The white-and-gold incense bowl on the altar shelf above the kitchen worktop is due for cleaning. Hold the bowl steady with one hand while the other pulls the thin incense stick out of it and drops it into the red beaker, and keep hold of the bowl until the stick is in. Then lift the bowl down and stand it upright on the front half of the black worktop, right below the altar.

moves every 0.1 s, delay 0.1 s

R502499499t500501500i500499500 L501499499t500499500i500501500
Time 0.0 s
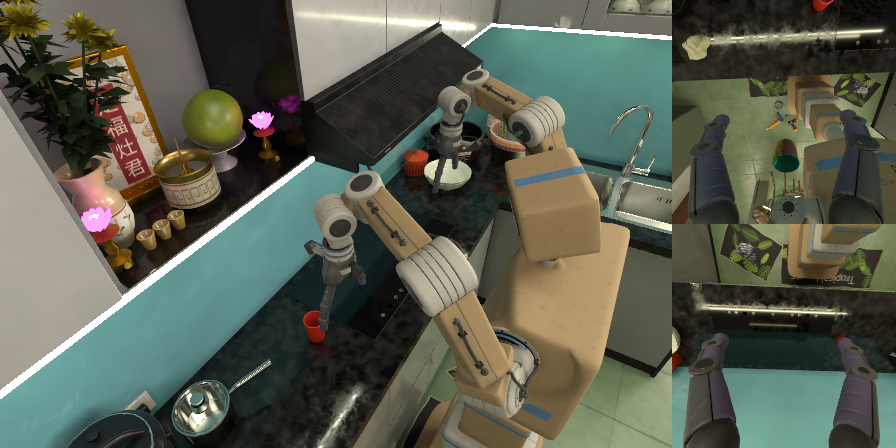C539 R571666509500600500442500418126t500426646i500574647e610606469 L492666394500600500557500582126t500575646i500426647e530606353

R503500501499501503500t500512500i500488500 L500498501504498499500t500496501i500506502
R506502503497502509500e506497497 L498497503509495498500t500487504i500520505e489504482
R507505511494505520500t500511499i500489499e515494497 L494495507518489495500t500494502i500509503
R507507521492507531500t500507499i500490499e520493505 L491492512528484491500t500486503i500521504
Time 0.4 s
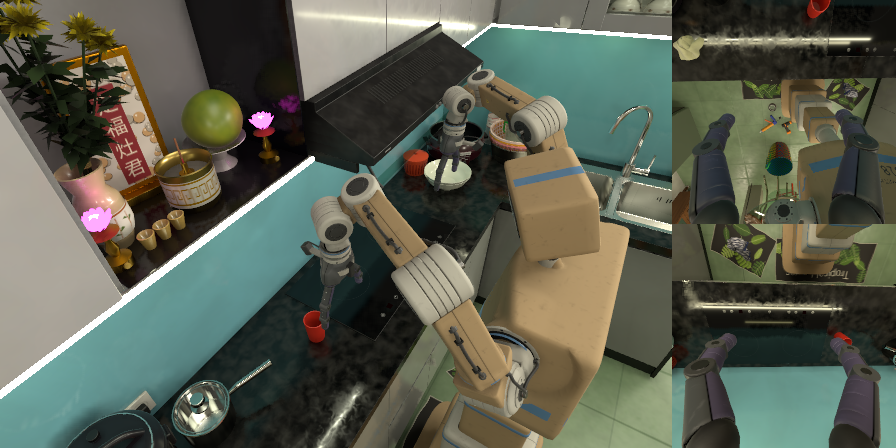C539 R572667510492600496441492420109t500437646i500563647e611606468 L490666395502600508553492584114t500567648i500436650e528607349

R499509536496508539500t500506500i500489500e519495518 L488487516535479487500t500501499i500499499
R487511551502508542500t500505500i500488500 L487483517537476484500t500493501i500511501
R479514561509510541500t500506500i500488500 L486478517538473481500t500510496i500484495
R477516562515512535500t500507500i500488500 L486475515537473480500
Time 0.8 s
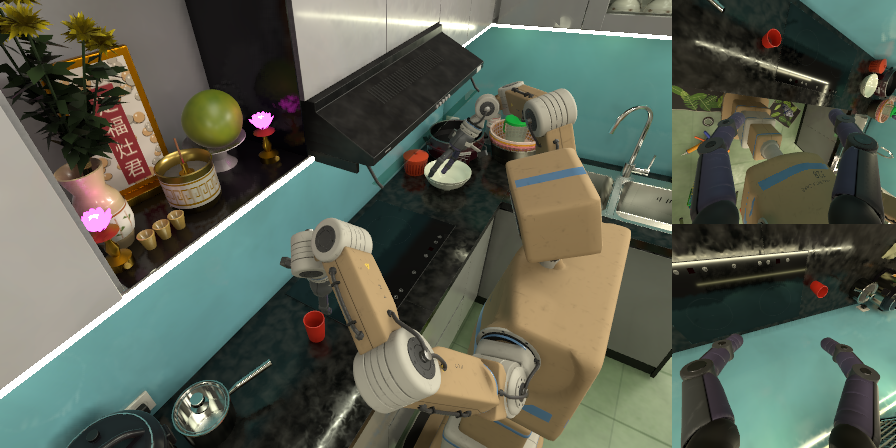C539 R567671527441581495447457427090t500444646i500550647e619604475 L486660403509583555521445581100t500561649i500445651e512621325

R476518561521514529500t500508500i500488500e481517531 L486473511536474478500
R473519560526516524500t500508500i500488500e469524530 L486471508536474475500t500504499
R468519556531516520500t500508500i500488500e460531527 L486470506534475473500
R463521553536515517500t500508500i500488500e447543524 L487469505534476472500
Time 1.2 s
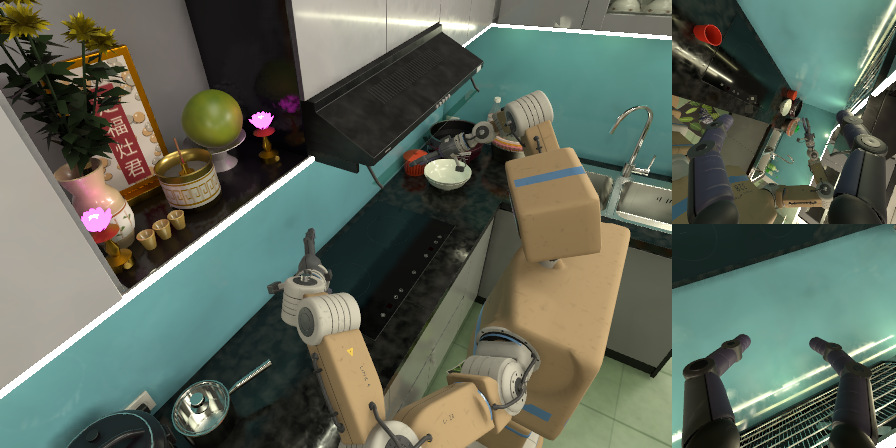C539 R555678552418549528450459424066t500453646i500537647e614610489 L479649408502545589473414544124t500571646i500430647e505644306

R465524550541513513500t500508500i500488500e434561518 L489468504534479471500
R471527545545511510500t500511500i500490500e434574513 L491468503534481470500
R480528538548507507500t500512500i500495500e450579517 L492467503535483467500
R491524530548503505500t500512500i500496500e474574524 L493467502536486467500
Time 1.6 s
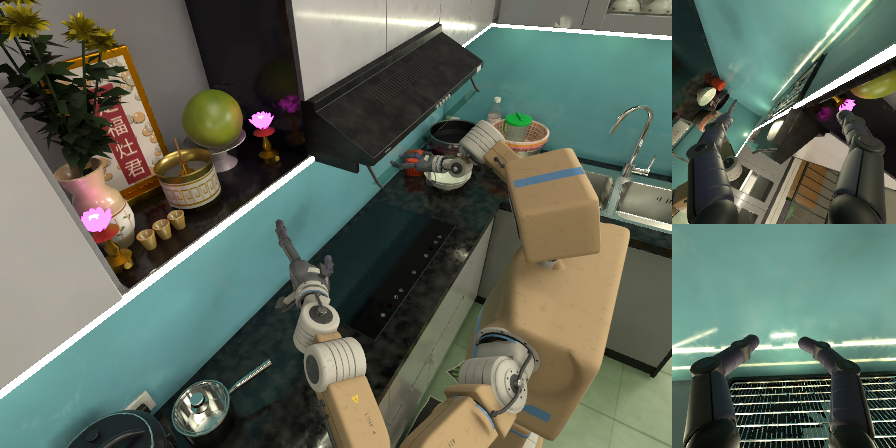C539 R541687573419510558442497419042t500464646i500524647e591632497 L473636410483503598434426491125t500571646i500429646e507659297

R501520522548497501500t500512500e487575524 L495468502537489467500
R505514513545489495500t500503499i500492498 L495469501537492467500
R505509501540481488500t500511496i500479492 L495470501537496468500
R504507492535476480500t500504499i500494498 L495471499538498468500
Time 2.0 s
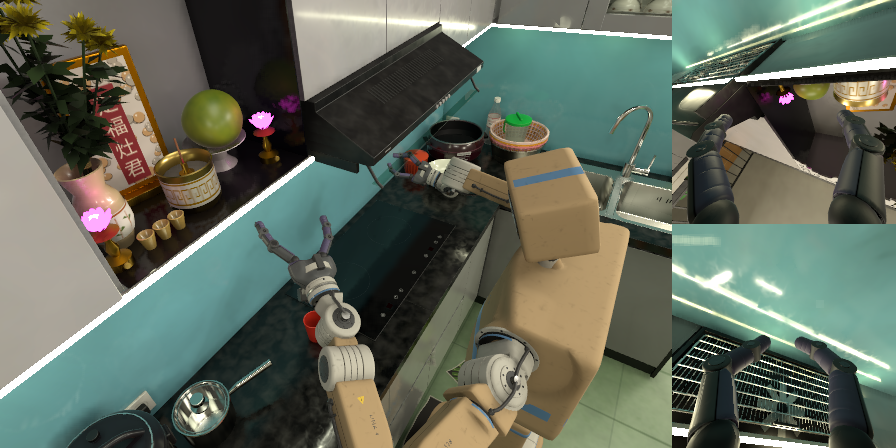C539 R540693581413478544451549428026t500476646i500518646e582663505 L468622410462468587414478454125t500571646i500429646e507663296

R500505484528476473500t500511497i500489496 L495473498538500469500e483488524
R497503480523477467500t500498502i500513504 L496475497538502469500
R494502478521481463500 L496476496538504470500
R492501479521487460500i500512504 L497478495536505471500
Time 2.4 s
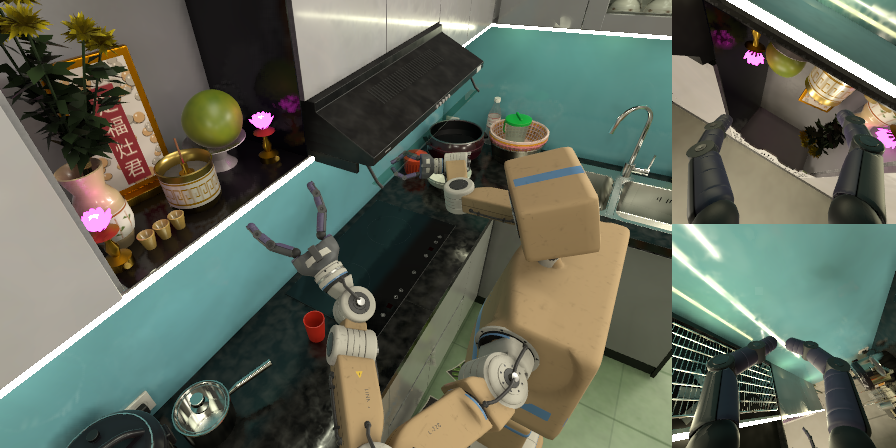C539 R539696574401507508502584446013t500483644i500512644e584683507 L465611408443448564418540459125t500571646i500429646e501659304

R489498477524493461500 L497480495534506473500e487485531
R484494473528497463500 L498481494533507475500e490485527
R482494472527498472500 L499485495527506480500e492492522
R483495474523498482500 L500488496519505485500
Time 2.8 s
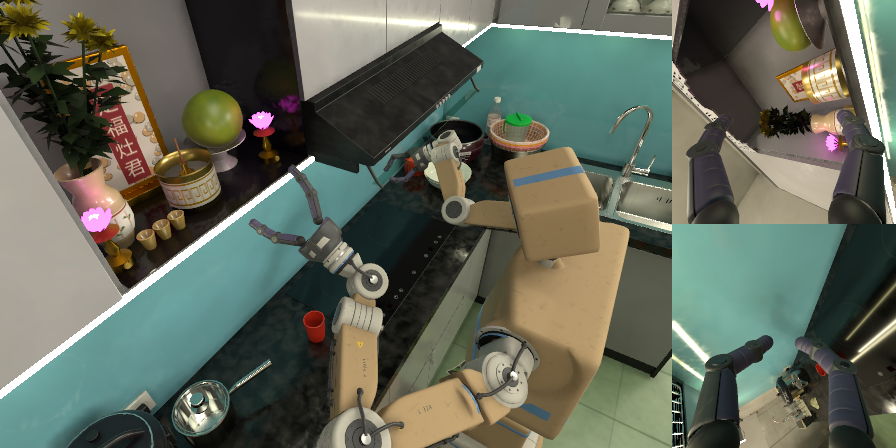C539 R534697565418555511553583479025t500479646i500521647e585696503 L463604406429446544438578495125t500571646i500429646e496654314

R485496477519498489500 L501490498514504489500
R486495479518499491500 L502490498512503490500
R484496478520499491500 L501490497513504489500e480538549
R480496471524497494500 L499490494515505487500e483544562
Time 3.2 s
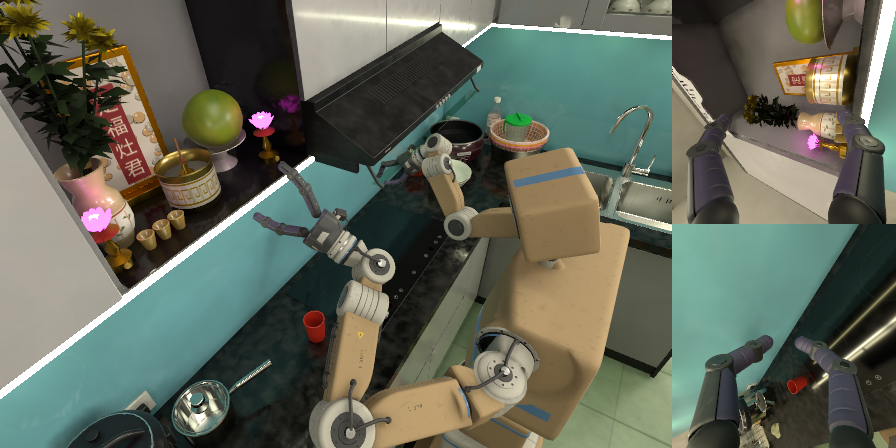C539 R528696556428564528567574503025t500479646i500521647e587705499 L462601405423449537451586515125t500571646i500429646e491659324

R475495463529496497500 L497489490519505485500e491536564
R477495464527495499500 L497489490520506483500e497524557
R483496472521495501500 L499488492521507482500e503508547
R491496482513496502500 L500487493522507482500e504494538
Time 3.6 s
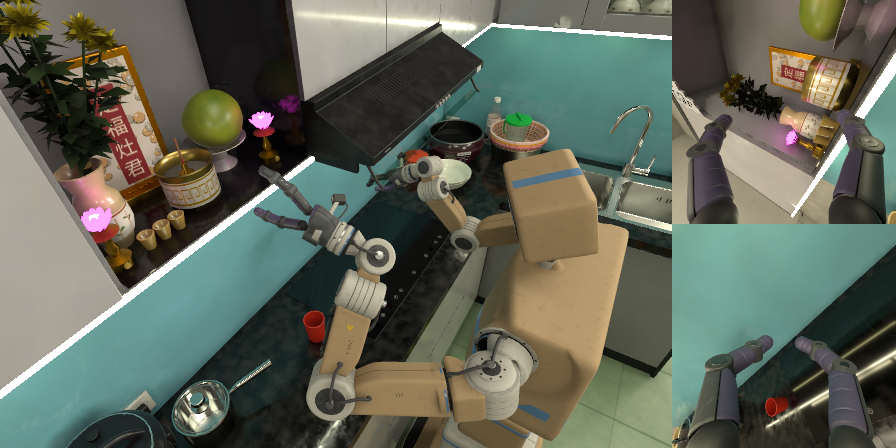C539 R518694543430554546570564532025t500479646i500521647e592715497 L459599402415459533474587541125t500571646i500429646e486676350

L500488493522507482500e504488529
R501498498 L498489494520507483500e505487525
L496493496519508483500
L496493496518507484500
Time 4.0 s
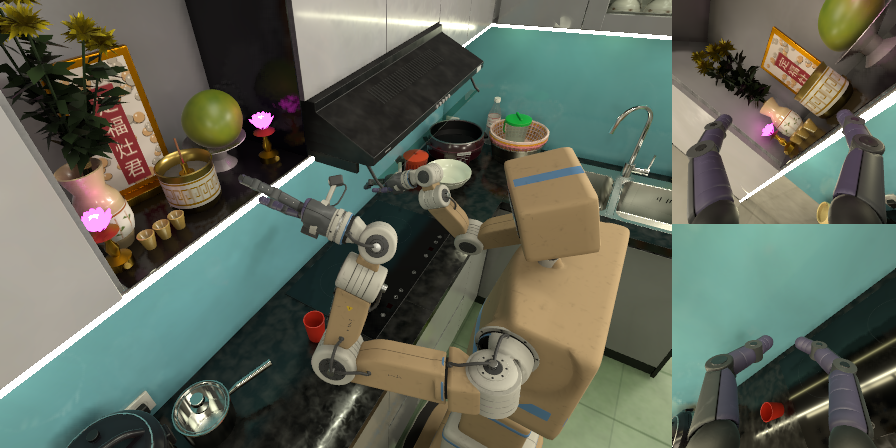C539 R516694540428549549568562539025t500479646i500521647e595718496 L457596401410472532501574567125t500571646i500429646e489674366

L497494497517507484500
L497495497516507485500
L497496498516508485500
L497496499514508485500
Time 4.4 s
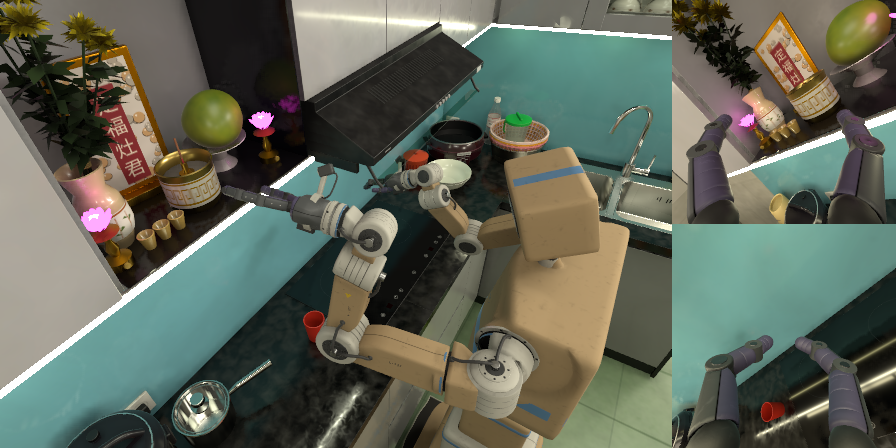C539 R516694540427549548568562539025t500479646i500521647e594718496 L455595400409484537523553581125t500571646i500429646e492669374

L498496499513507485500
L498497499513507486500
L498498499513507487500
L498498500512508487500
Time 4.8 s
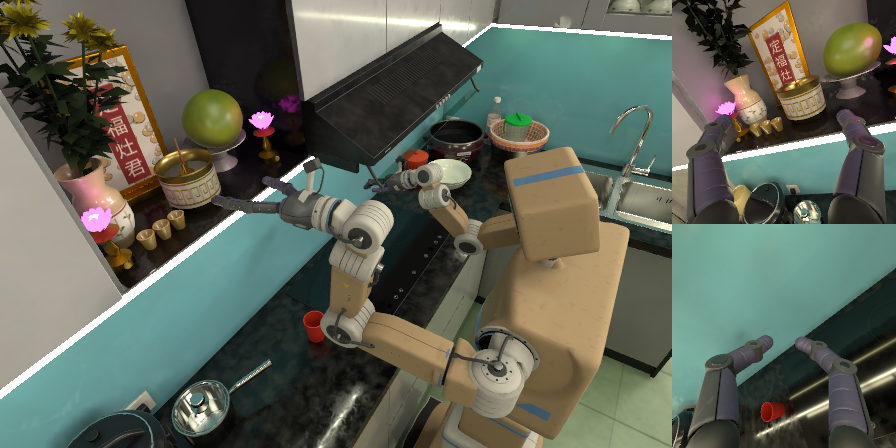C539 R516694540427549548568562539025t500479646i500521647e594718496 L453594400411494545542530586125t500571646i500429646e495663380

L499498500512508487500
L500497501511507488500
L500497500510506489500
L500498500507505492500
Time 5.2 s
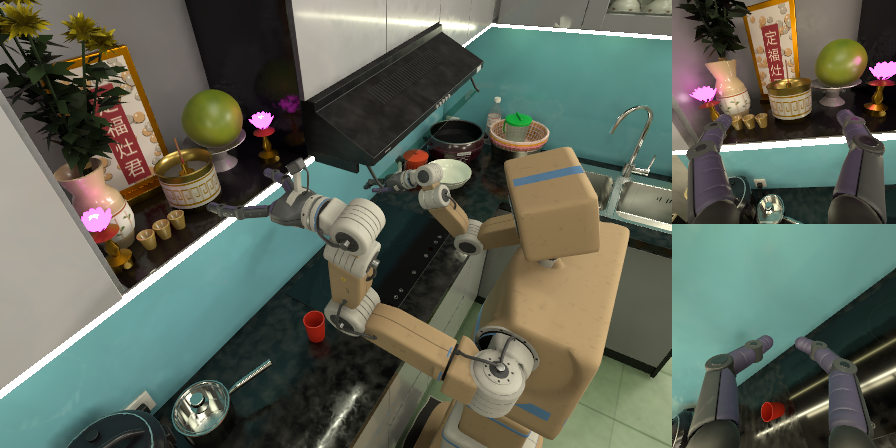C539 R516694540427549548568562539025t500479646i500521647e594718496 L452594401416502555554507584125t500571646i500429646e498659383

hold
hold
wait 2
L502498499
R503497499 L503497498
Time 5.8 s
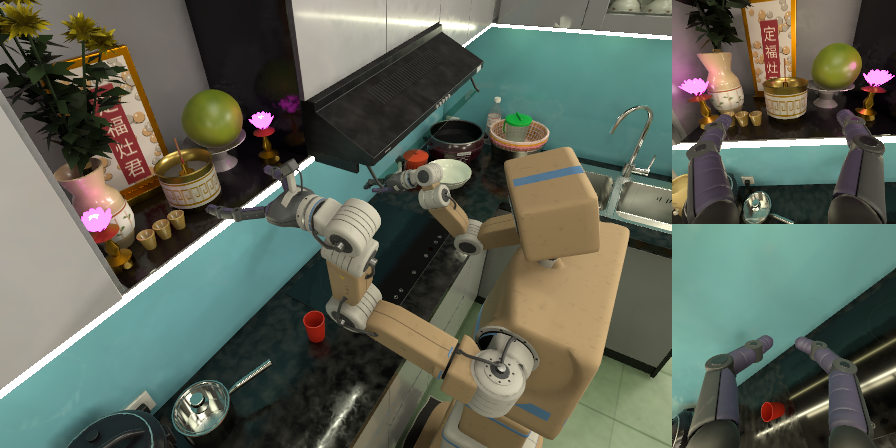C539 R516694540427549548568562539025t500479646i500521647e594718496 L452594401418503558558500582125t500571646i500429646e499657384

hold
hold
hold
L496499504
